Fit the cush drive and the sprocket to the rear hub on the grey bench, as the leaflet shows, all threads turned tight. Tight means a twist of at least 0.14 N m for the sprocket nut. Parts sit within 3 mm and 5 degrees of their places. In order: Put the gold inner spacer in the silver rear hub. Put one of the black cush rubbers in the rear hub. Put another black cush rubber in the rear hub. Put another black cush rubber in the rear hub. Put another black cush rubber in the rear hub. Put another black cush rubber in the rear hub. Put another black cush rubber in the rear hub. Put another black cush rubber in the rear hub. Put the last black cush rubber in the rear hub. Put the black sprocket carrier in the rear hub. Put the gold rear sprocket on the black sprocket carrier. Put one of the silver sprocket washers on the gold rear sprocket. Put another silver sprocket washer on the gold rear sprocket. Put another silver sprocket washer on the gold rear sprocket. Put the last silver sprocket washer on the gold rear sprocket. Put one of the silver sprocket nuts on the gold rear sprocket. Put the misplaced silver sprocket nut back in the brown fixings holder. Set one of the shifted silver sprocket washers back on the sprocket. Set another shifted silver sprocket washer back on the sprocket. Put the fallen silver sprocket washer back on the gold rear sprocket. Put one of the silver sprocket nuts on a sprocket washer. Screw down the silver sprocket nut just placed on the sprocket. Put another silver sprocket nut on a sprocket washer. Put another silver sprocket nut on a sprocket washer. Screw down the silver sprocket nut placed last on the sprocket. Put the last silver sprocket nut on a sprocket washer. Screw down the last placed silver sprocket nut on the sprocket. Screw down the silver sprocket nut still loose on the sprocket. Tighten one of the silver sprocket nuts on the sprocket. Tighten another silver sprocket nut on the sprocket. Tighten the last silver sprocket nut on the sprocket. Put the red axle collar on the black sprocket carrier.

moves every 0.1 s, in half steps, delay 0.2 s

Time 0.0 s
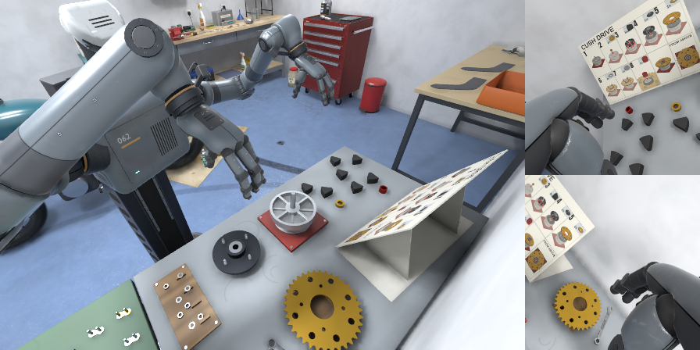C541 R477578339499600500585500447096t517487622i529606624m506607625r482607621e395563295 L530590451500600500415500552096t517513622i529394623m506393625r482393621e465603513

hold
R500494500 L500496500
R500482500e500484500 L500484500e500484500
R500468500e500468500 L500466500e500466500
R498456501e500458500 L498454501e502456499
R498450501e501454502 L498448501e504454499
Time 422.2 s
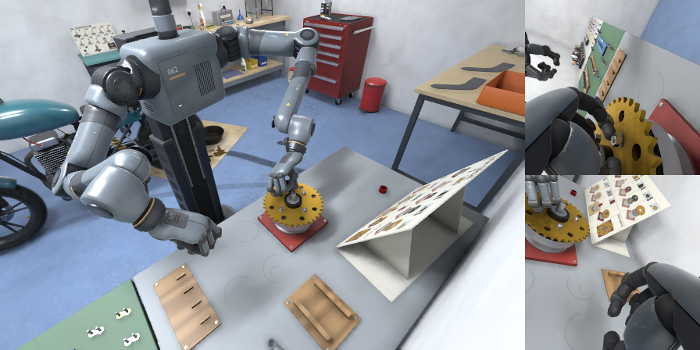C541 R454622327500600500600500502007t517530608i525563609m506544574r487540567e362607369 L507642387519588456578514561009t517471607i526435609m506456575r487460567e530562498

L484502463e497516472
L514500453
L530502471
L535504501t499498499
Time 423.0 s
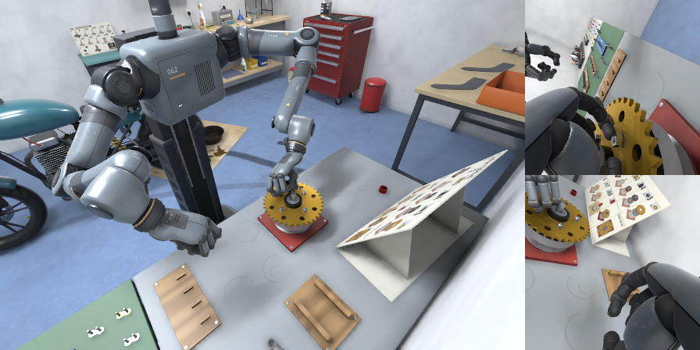C541 R454622326500600500600500502007t517530608i525563609m506544574r487540567e362607370 L507642386519588456578514561009t517471607i526435609m506456575r487460567e530561498

L483500461
L510500452
L515500477t499498500
L509502510
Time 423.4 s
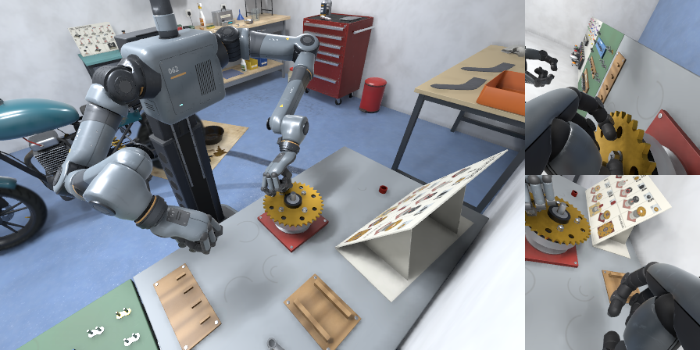C541 R454622327500600500600500503007t517530608i525563609m506544574r487540567e362607369 L504642384519588456578514561011t518474608i526436609m506456575r487460567e530565497

L506500521
L504498514
hold
hold
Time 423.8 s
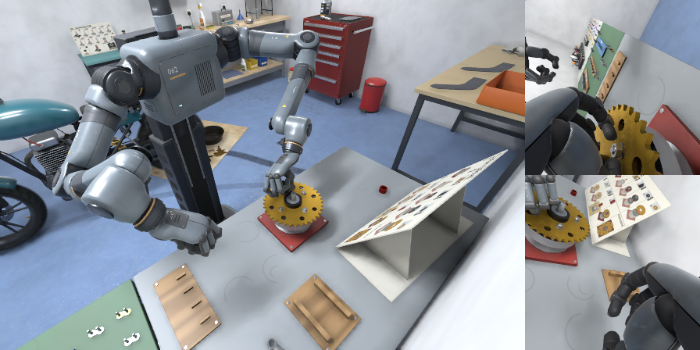C541 R454622327500600500600500502007t517530608i525563609m506544574r487540567e362607369 L505642385519588456578514561009t517472608i526436609m506456575r487460567e530564498

hold
hold
L515500496
L529500492
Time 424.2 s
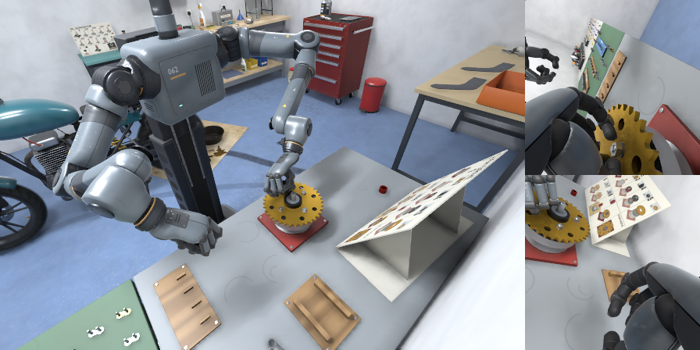C541 R454622327500600500600500502007t517530608i525563609m506544574r487540567e362607369 L505642385519588456578514561009t517472608i526436609m506456575r487460567e530564498

L511500511e501498512
L482500534e503518543
L465500524e500536531
L461498494e497538505
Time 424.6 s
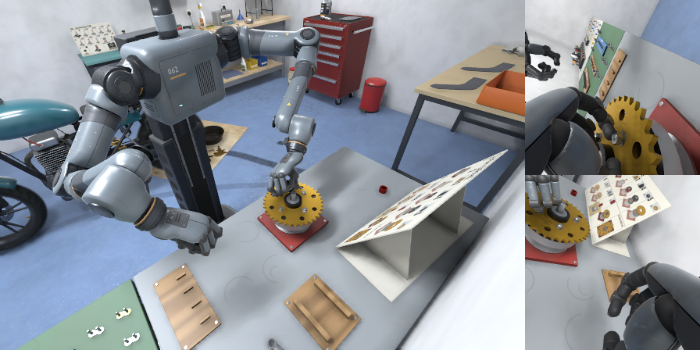C541 R454622326500600500600500502007t517530608i525563609m506544574r487540567e362607369 L507642386519588456578514561009t517472608i526435609m506456575r487460567e530561498

L484498465
L512502453t501500500
L530502471t500498499
L536502503t501498499
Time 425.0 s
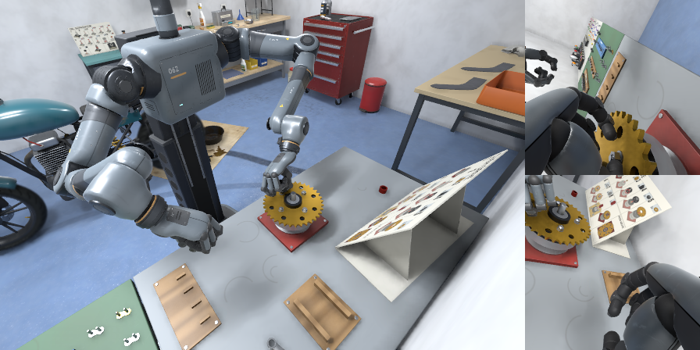C541 R454621328500600500600500503007t517530608i525563609m506544574r487540567e362607369 L504642385519588456578514561012t517474608i526436609m506456575r487460567e530567499

R498500501 L519500532t499499500
R503498503 L491500546
L467500525t499500500
L461500492t500501501
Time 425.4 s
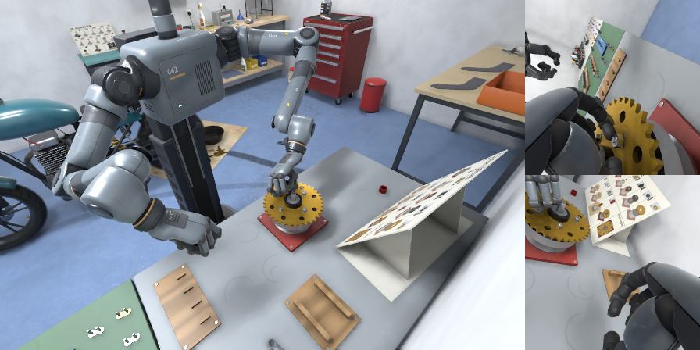C541 R453622327500600500600500502007t517530608i525563609m506544574r487540567e362607370 L507642386519588456578514561009t518471607i526435609m506456575r487460567e530561497

L482500463
L514500453
L531502469e499464463
L535502499t499498499e501476496
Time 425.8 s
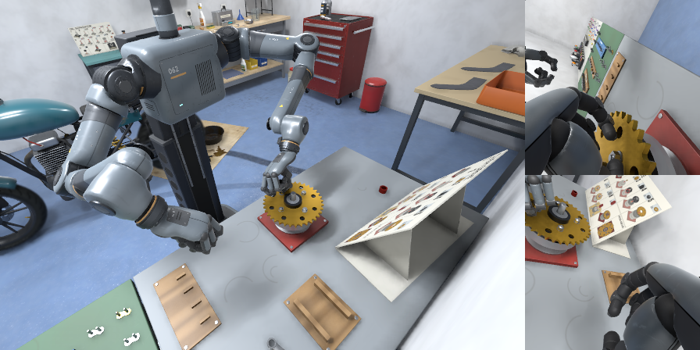C541 R454621328500600500600500503007t517530608i525563609m506544574r487540567e363607369 L504642385519588456578514561011t518474608i526436609m506456575r487460567e530566499

R498500499 L519500532e504490530
R501498504 L491500546e504500540
L467500525e501522529
L461498492e497540505
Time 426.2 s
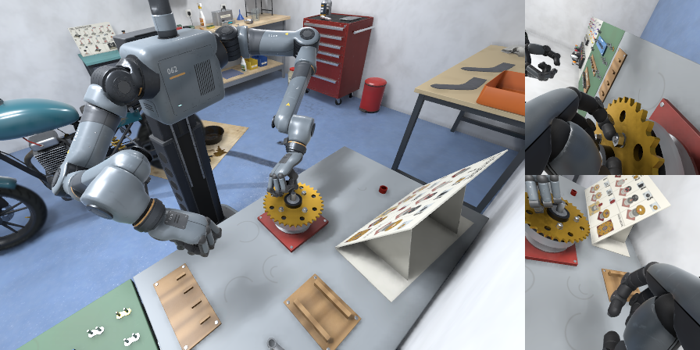C541 R453622326500600500600500502007t517530608i525563609m506544574r487540567e362607370 L507642386519588456578514561009t517471607i526435609m506456575r487460567e530561497

L484500463
L512502453
L530500471t500498500e498476469
L537502500t500498500e502486506
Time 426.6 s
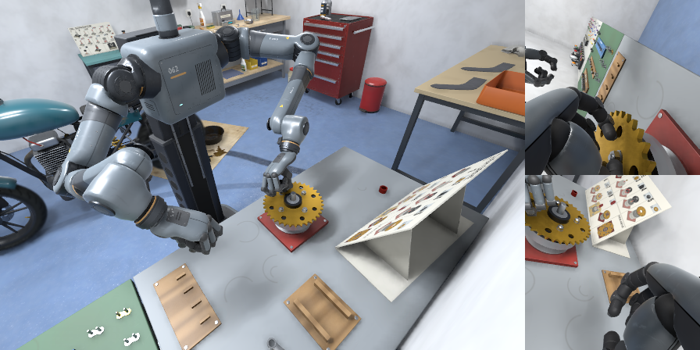C541 R454621327500600500600500503007t517530608i525563609m506544574r487540567e362607369 L504642385519588456578514561011t518474608i526436609m506456575r487460567e530566499

L519500532e504492532
L491498546e504498538
L467498523
L461500492
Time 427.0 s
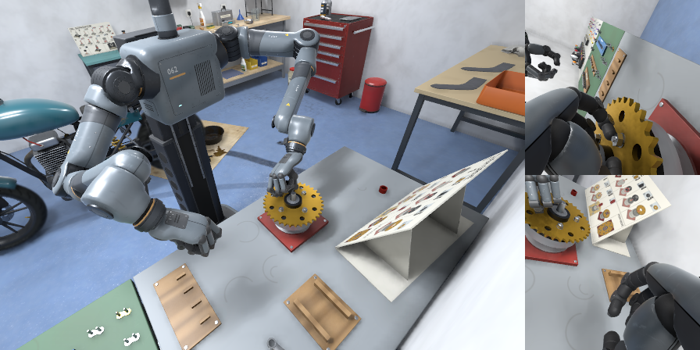C541 R454622327500600500600500502007t517530608i525563609m506544574r487540567e362607370 L507642388519588456578514561009t517471608i526435609m506456575r487460567e531562500

L484500463
L514502453
L532502471
L536502505
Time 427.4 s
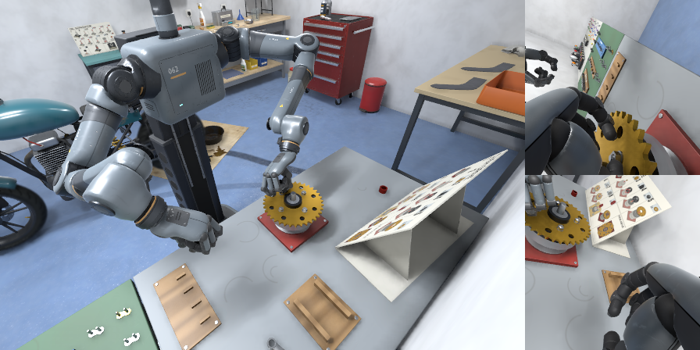C541 R454622327500600500600500503007t517530608i525563609m506544574r487540567e362607369 L504642383519588456578514561012t517474608i526436609m506456575r487460567e530565496

L519500532e504492530
L489498544e504514547
L467500525e501532535
L463500491e497540505
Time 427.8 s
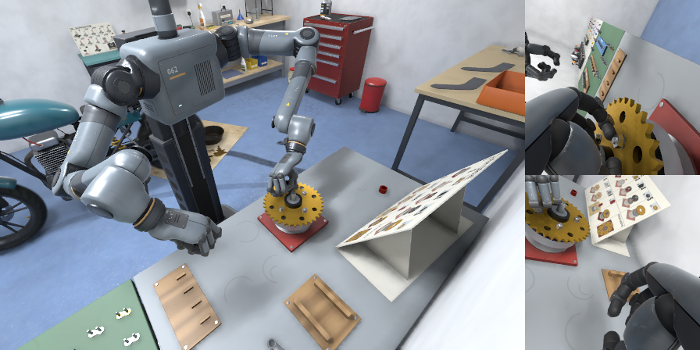C541 R454622326500600500600500502007t517530608i525563609m506544574r487540567e362607370 L507642387519588456578514561009t517471608i526435609m506456575r487460567e530561497

L484500463
L514500451
L532502471
L538502502t500497499
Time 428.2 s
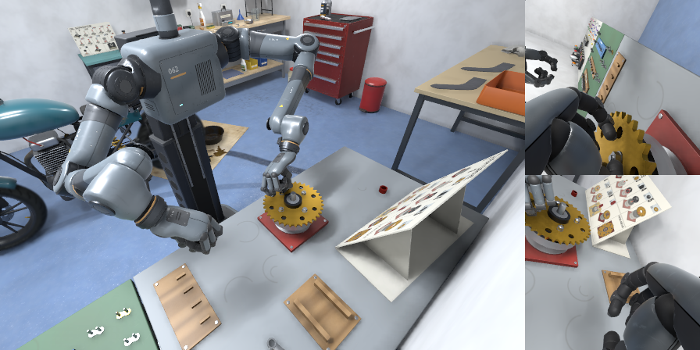C541 R454621327500600500600500503007t517530608i525563609m506544574r487540567e362607369 L503642385519588456578514561012t517474608i526436609m506456575r487460567e530567499

L519500532e504494530
L489498544e504522553
L467500525t500501500e500534533
L463500491
